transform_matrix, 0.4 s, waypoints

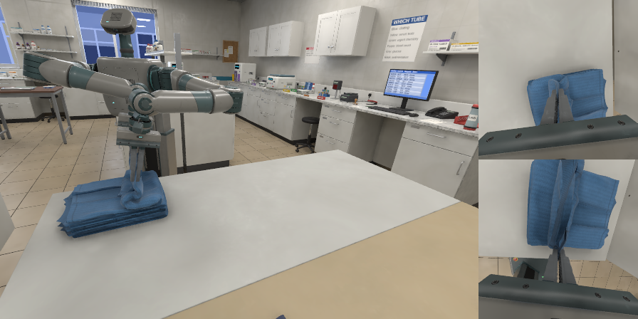R 402 202 180, 12 -17 -98, 57 -80 21, 5. L 594 337 179, 12 -17 -98, 56 -80 20, 5. Base. Camera 1234 805 555, -91 -15 -38, -18 98 4
right matrix: 0.815 0.567 0.117 0.402 0.579 -0.796 -0.173 0.202 -0.005 0.209 -0.978 0.180; gripper: 0.005
left matrix: 0.817 0.564 0.119 0.594 0.577 -0.800 -0.166 0.337 0.001 0.204 -0.979 0.179; gripper: 0.005
base: 0.000 0.000 0.000

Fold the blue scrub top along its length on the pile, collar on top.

right matrix: 0.815 0.570 0.105 0.406 0.579 -0.801 -0.150 0.197 -0.001 0.183 -0.983 0.180; gripper: 0.004
left matrix: 0.817 0.567 0.105 0.598 0.576 -0.805 -0.142 0.333 0.004 0.177 -0.984 0.180
